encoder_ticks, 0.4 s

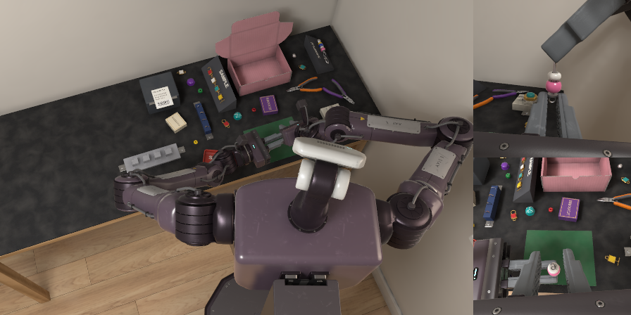R joints 78 40 -95 121 -50 -46 -54, 486 -21 208, 60 29 -74, 44 -90 0, 26. L joints 36 43 -88 89 23 28 -130, 482 -14 143, 42 -91 4, -91 -42 0, 11. Torso joints 860. Base. Camera -279 158 1521, 45 -1 -90, 1 -100 2
2935,2505,971,3425,1474,1530,1438,26,2456,2538,1044,3065,2309,2370,569,11,860,0,0,2048

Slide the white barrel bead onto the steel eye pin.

2935,2505,972,3425,1474,1530,1438,28,2455,2538,1044,3064,2309,2370,569,0,860,0,0,2048
